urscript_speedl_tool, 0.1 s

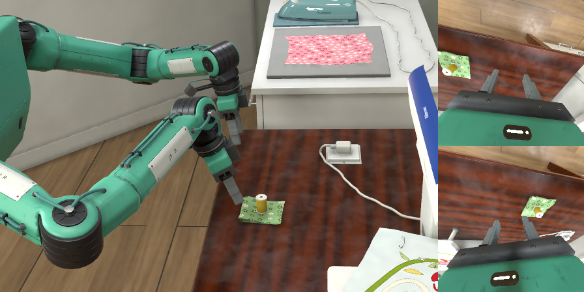R -22 815 1348, 34 94 8, -22 0 98, 50. L -10 838 1666, 14 99 -1, 11 0 99, 55. Camera 949, -3 46 89, 100 7 0

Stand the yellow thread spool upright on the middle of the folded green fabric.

speedl(in_tool([0.005, -0.007, 0.000, 0.00, 0.00, 0.00]), a=5) # right
rq_move(139) # right
speedl(in_tool([0.000, -0.001, 0.000, 0.00, 0.00, 0.00]), a=5) # left
rq_move(127) # left
